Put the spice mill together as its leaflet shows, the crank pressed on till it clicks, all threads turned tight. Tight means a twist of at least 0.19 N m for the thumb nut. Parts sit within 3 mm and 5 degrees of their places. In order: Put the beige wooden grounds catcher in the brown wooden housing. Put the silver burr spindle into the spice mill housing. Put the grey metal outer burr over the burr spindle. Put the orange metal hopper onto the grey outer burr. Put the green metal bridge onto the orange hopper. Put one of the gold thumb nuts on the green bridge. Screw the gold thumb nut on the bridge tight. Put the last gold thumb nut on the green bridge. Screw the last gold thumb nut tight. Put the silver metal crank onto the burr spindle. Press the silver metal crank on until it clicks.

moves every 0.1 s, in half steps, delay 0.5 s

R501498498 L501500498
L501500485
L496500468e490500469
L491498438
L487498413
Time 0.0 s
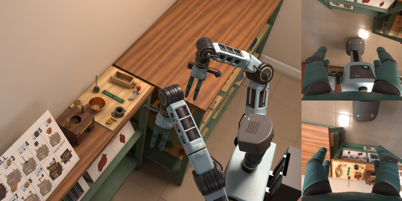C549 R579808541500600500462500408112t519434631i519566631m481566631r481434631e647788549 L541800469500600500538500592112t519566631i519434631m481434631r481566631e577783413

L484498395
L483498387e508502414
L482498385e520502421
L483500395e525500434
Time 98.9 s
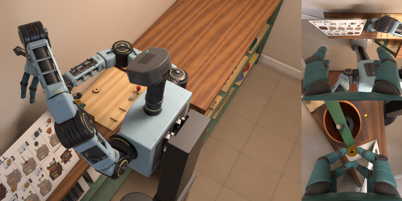C549 R436851519491599496546501411018t518484630i519517630m481505626r481495626e500794571 L432747474500600500551500586112t519566631i519434631m481434631r481566631e469730418

R514500513501622504500i499468483
R513500511500618500500t500514495i499475489m500487493r500513493
R515500509502598500500t500505499i500491497m500495498r500505498e474502463
R512498505502564500500t500499500i500501500m500501500r500499500
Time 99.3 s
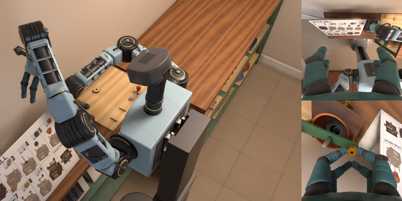C549 R436850522472596508475501403017t519484630i519518631m481505626r481495627e503792575 L432747474500600500551500586112t519566631i519434631m481434631r481566631e469730418

R504498501500492500500t500497500i500503500m500503500r500497500
R497496495500424502500t500494500i500504500m500505500r500495500
R494496491499378502500t500493500i500504499m500511502r500489502
R495494489497362505500t500495501i500504500m500513503r500488503e540496556
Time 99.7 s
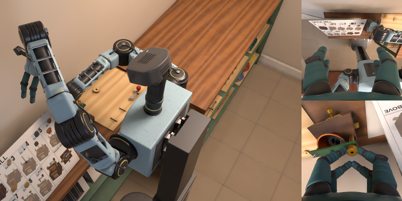C549 R438850525482595525419500441018t519484630i519518631m481506627r481494627e498793569 L432747474500600500551500586112t519566631i519434631m481434631r481566631e469730418

R499496488497358505500t500498501i500501500m500512503r500489503e544500553
R501496485497358505500r500492502e540502546
R502498485501358504500
R504500484502358501500m500503501r500497501
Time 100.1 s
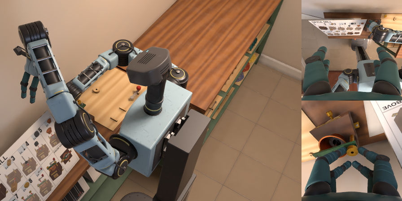C549 R437850524476595519437500422028t519479630i519523631m481510627r481489627e500793572 L433747474500600500551500586112t519566631i519434631m481434631r481566631e469730418

R507500486504358501500
R510500489504360501500
R514500490502358501500
R517500492502358501500t500505500i500495500m500496500r500504500e478512477
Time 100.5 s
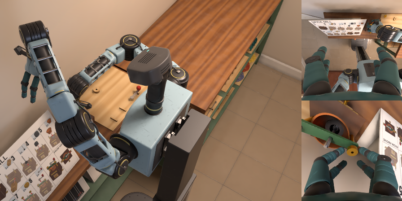C549 R437850521469595493517498402031t519476631i519524631m481522630r481479630e507793580 L433747474500600500551500586112t519566631i519434631m481434631r481566631e469730418

R517500496500358500500
R516498498500366500500t500505500m500495500r500505500
R512498499498404500500i500495500m500496500r500504500
Rt500500499i500495500m500496500r500504500
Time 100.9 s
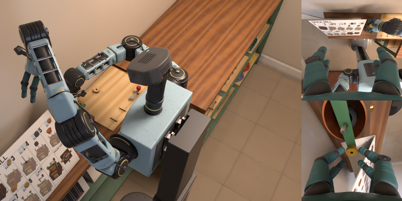C549 R438850518484595474585500448031t519476631i519524631m481523631r481477631e508796580 L433747474500600500551500586112t519566631i519434631m481434631r481566631e469730418

R508500498500484502500t500502499i500498500m500498500r500502500
Rt500509497i500489496m500489496r500511496
Rt500518493i500478489m500479490r500521490
R502498500500508500500t500524490i500471484m500472485r500528485
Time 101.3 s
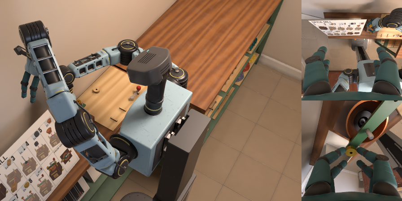C549 R441850518507595470597500523023t519480632i519519631m481519631r481482631e503798574 L432747474500600500551500586112t519566631i519434631m481434631r481566631e469730418

R498498500500544500500m500479488r500521488
R494498499500586500500i500471484e521492526
R492498502500614500500t500518492i500475487m500487493r500513493
R491498504500626500500t500520491i500472485m500484491r500516491
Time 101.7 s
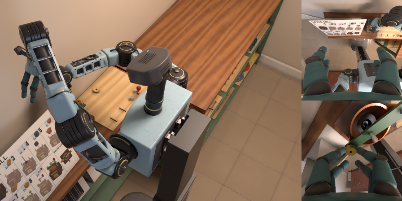C549 R441850518509595470595500530019t519481631i519516630m481510628r481491628e502798574 L433747474500600500551500586112t519566631i519434631m481434631r481566631e469730418

R491498506500630500500t500521491i500471484m500483490r500517490
R492498510500630500500e514478515
R495498512498630500500e503472505
R495498514498630500500e493474496
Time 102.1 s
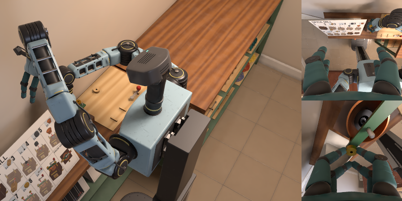C549 R440850517497595470600500491018t519482630i519516630m481506626r481495626e505797577 L433747474500600500551500586112t519566631i519434631m481434631r481566631e469730418

R499498515500630500500
R502498516500630500500
R504498516500630500500
R506498515500630500500
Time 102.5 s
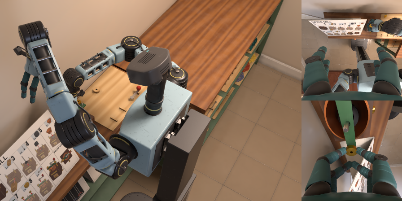C549 R437850519476595480565500424018t519482630i519516630m481505626r481495626e508794580 L432747474500600500551500586112t519566631i519434631m481434631r481566631e469730418

R510498514502630500500
R512498514502624500500t500515494i500476489m500487493r500513493e466496453
R511498510502604501500t500505498i500491497m500496498r500504498
R510498506500568502500t500499500i500501500m500501500r500499500
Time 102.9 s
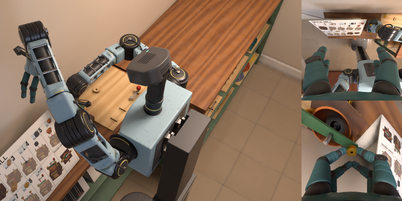C549 R436850521469595499502500400018t519483630i519517630m481505626r481495626e506792578 L432747474500600500551500586112t519566631i519434631m481434631r481566631e469730418

R504498501500498502500t500496500i500503500m500503500r500497500
R499498496498430500500t500495500i500504500m500505500r500495500
R496498493499384502500t500494500i500505500m500511502r500489502
R498496490497366505500t500497500m500512503r500487503e541500552
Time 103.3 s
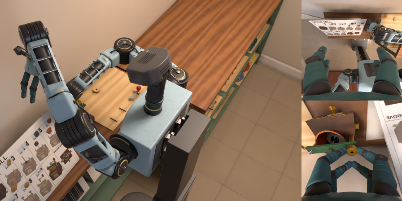C549 R437850524479595522427500431019t519483630i519518631m481506626r481495627e499791570 L432747474500600500551500586112t519566631i519434631m481434631r481566631e469730418

R499496488497364505500i500502500m500511503r500488503e543502549
R501496487499364504500t500500501m500508503r500492503e537506540
R502498485501364504500r500495502e525512527
R507500486504364501500
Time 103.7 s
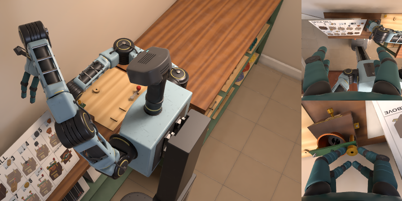C549 R437850523474595516445499417028t519478630i519522631m481511627r481490627e501792573 L433747474500600500551500586112t519566631i519434631m481434631r481566631e469730418

R509502487504364501500
R512500489504364501500m500501500
R512500491502364501500
R515500492502362500500t500506500i500495500m500495500r500505500
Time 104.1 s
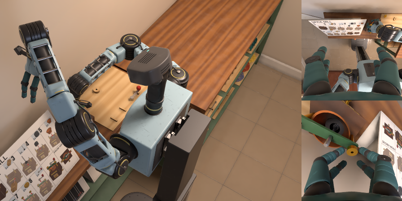C549 R437850521469595491523498403031t519476631i519524631m481522631r481478631e507792580 L433747474500600500551500586112t519566631i519434631m481434631r481566631e469730418

R517500496500362500500i500490500m500495500e469510466
R516498498500370500500t500506500i500496500r500505500e468504463
R512498499498410500500t500501499i500495500m500495500r500505500e474500469
R510498498498454500500t500503499i500499500m500499500r500501500
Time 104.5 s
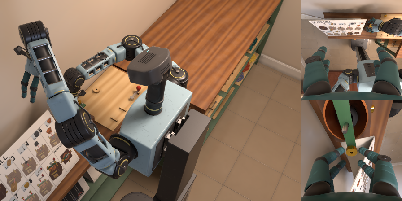C549 R438850518485595473587500450031t519476631i519524631m481523631r481477631e508796580 L433747474500600500551500586112t519566631i519434631m481434631r481566631e469730418

R506498499t500510496i500486495m500488495r500512495
R506498501500496502500t500518493i500474488m500478489r500522489
Rt500521491i500471485m500474486r500526486
R504498499t500521491i500471485m500481490
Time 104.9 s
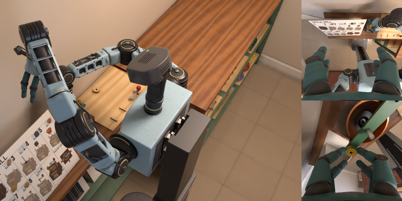C549 R441850518508595470597500523022t519481632i519519631m481518631r481482631e503797574 L432747474500600500551500586112t519566631i519434631m481434631r481566631e469730418

R502498500500508500500t500522490i500470484m500484491r500516491
R498498500500544500500
R494498499500586500500
R492498502500614500500e529490534
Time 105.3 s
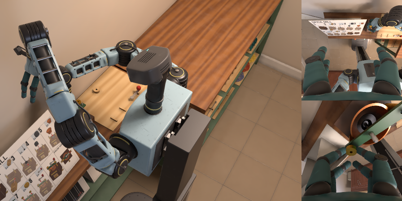C549 R441850518509595470595500530019t519482631i519516631m481506626r481495626e502797574 L432747474500600500551500586112t519566631i519434631m481434631r481566631e469729417

R491498504500626500500e526480531
R491498506500628500500
R492498508500630500500
R492498510500628500500
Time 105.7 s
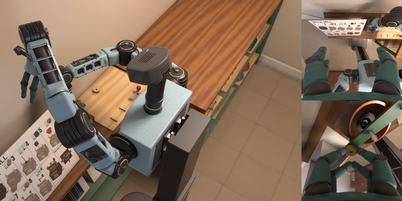C549 R441850517503595469600500508018t519482630i519516631m481505626r481495626e504797576 L432747474500600500551500586112t519566631i519434631m481434631r481566631e469729417

R495498514500630500500
R498498515500630500500
R500498516500630500500
R504498516500628500500t500520492e472482468
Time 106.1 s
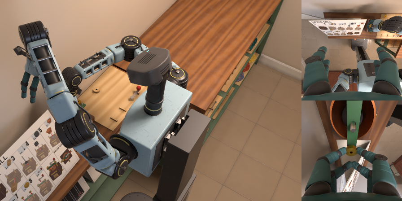C549 R438850518481595476578500437018t519482630i519516631m481505626r481495626e508794580 L432747474500600500551500586112t519566631i519434631m481434631r481566631e469730418

R506498515500628502500
R508498515500630502500
R510498514500626502500t500515495i500476489m500488494r500512494
R511498512500604500500t500505498i500491497m500496498r500504498
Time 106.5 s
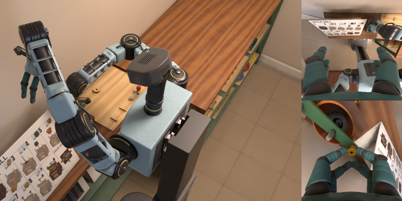C549 R436850521470595497512500401018t519483630i519517631m481505626r481495626e506792578 L432747474500600500551500586112t519566631i519434631m481434631r481566631e469730418

R510498508500568500500t500499500i500501500m500501500r500499500
R505498503500498500500t500497500i500503500m500503500r500497500
R499498496499430502500t500495500i500504500m500505500r500495500e519496528
R496498493497382503500
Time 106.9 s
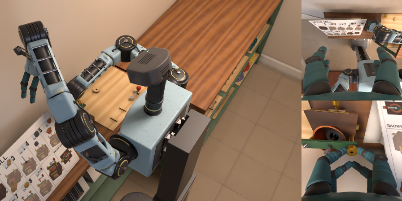C549 R437850524475595519439500421018t519483630i519517631m481505626r481495626e500790571 L432747474500600500551500586112t519566631i519434631m481434631r481566631e469730418

R497498488497366505500t500498499
R499498488497362505500m500503501r500497501e542504547
R501498485499364504500t500499501m500507503r500493503
R502498485501364504500t500499501m500509504r500491504
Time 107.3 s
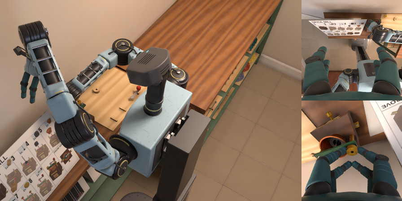C549 R437850524478595522430500429025t519480631i519521631m481508626r481492626e500791570 L432747474500600500551500586112t519566631i519434631m481434631r481566631e469730418

R506500484504364501500t500498501m500509503r500490503
R509498487504364501500m500507502r500493502
R512500489504364501500m500505501r500495501
R512498491502364500500e486518485
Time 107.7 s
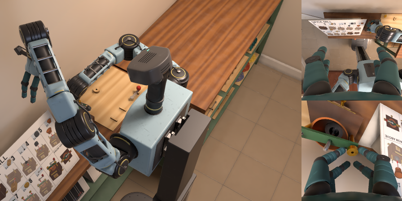C549 R437850522468595497503498400028t519478630i519523631m481513627r481488627e506791579 L433747474500600500551500586112t519566631i519434631m481434631r481566631e469730418

R515500492500364500500t500505500i500495500m500497501r500504501e480514478
R516498496500364500500r500504501e469510466
R518500498500370502500i500495500r500504500e471510466
R514498499499408502500t500505500i500495500m500495500r500505500e477506473
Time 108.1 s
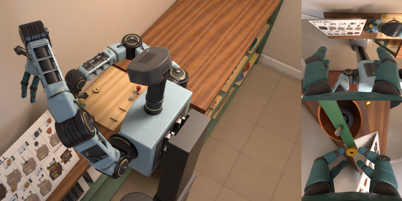C549 R438850519480595477575500434030t519477631i519523631m481521630r481478630e508794580 L433747474500600500551500586112t519566631i519434631m481434631r481566631e469730418

R510500498498452500500t500504499i500494498m500494498r500506498
Rt500512495i500482493m500483493r500518493
R506500499t499519491i500472485m500474486r500526486
Rt499521490i500469483m500475485r500526485
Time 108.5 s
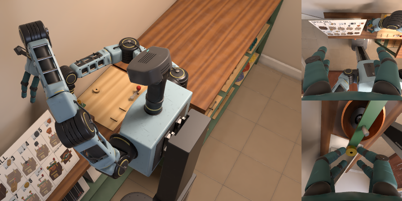C549 R441850518503595470600500509023t519480631i519519631m481519631r481481631e504796576 L433747474500600500551500586112t519566631i519434631m481434631r481566631e469730418

R503498497502508501500t499522491m500482490r500518489
R499498496502544501500i500470484
R495498497502584501500
R493498498500616500500e526490531
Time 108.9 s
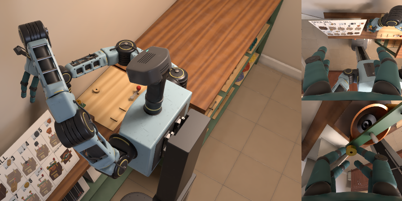C549 R441850518509595470595500530019t519482630i519517631m481506627r481494627e502797574 L432747474500600500551500586112t519566631i519434631m481434631r481566631e469730418

R492498500498628500500
R490498502498630500500
R491498504498630500500
R491498506500630500500e502474501
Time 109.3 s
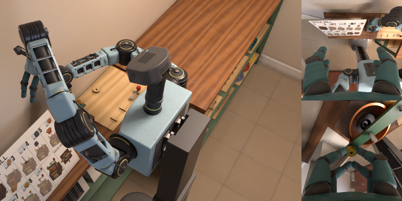C549 R440850518503595470600500509017t518483630i519516630m481505626r481495626e504797576 L433747474500600500551500586112t519566631i519434631m481434631r481566631e469730418

R492498508500630502500
R494498510500630502500
R495498512500630502500
R497498513499630502500
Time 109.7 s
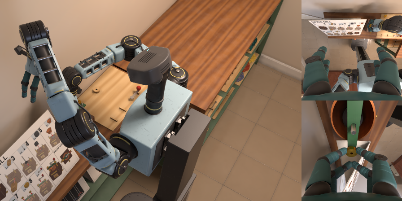C549 R438850519481595476578500438016t518483630i519516630m481505626r481495626e508794580 L433747474500600500551500586112t519566631i519434631m481434631r481566631e469729418

R499498515500630502500t500518492r500517491e468490463
R502498516500632502500i500471485m500484491e464492455
R504498516500628502500t500514495i500477490m500488494r500513494e466492455
R505498513502606501500t500505499i500492498m500496498r500504498
